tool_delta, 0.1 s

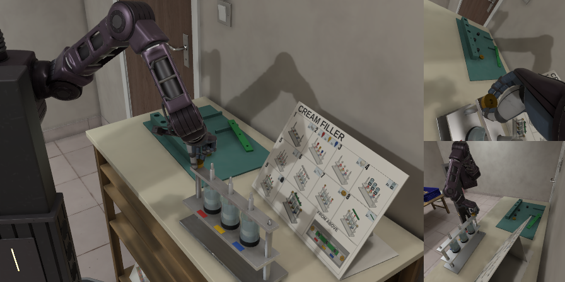R -42 660 986, 0 100 0, 32 0 95, 25, tips 12 19 105, 20 56 106, 6 56 105, -8 34 55, -18 33 50. Base. Camera 862, 0 52 85, 100 1 0

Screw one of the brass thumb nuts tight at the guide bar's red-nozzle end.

R501498501500500500482t502522494i499491497m499493497r500500497l501500498 B500500500
